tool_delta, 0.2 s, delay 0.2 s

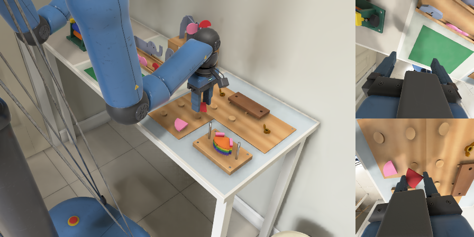R 87 642 833, 0 100 0, 70 0 71, 44. L -309 569 1199, 0 100 0, 81 0 -59, 94. Base. Camera 709, 1 65 76, 100 -1 0

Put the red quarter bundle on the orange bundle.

R412459461500500505497 L500500500 B500500500
